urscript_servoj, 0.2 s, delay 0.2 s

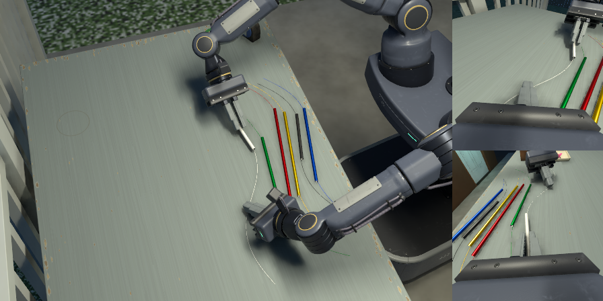R joints 12 58 4 57 32 75 68, 618 -133 28, -1 82 -57, 100 2 0, 8. L joints 8 65 2 49 42 60 78, 708 96 15, 27 -81 -53, -95 -31 0, 0. Torso joints 394. Camera 1057 714 1196, -25 -54 -80, -90 44 -2
servoj([0.2179, 1.0040, 0.0762, 1.0014, 0.5552, 1.3116, 1.1868]) # right
rq_move(236) # right
servoj([0.1408, 1.1341, 0.0425, 0.8569, 0.7252, 1.0454, 1.3591]) # left
rq_move(255) # left
set_torso([0.394])

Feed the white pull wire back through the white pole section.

servoj([0.1637, 0.8487, 0.0927, 1.3647, 0.7002, 0.8696, 1.2489]) # right
rq_move(238) # right
servoj([0.1397, 1.1366, 0.0406, 0.8560, 0.7228, 1.0442, 1.3605]) # left
rq_move(247) # left
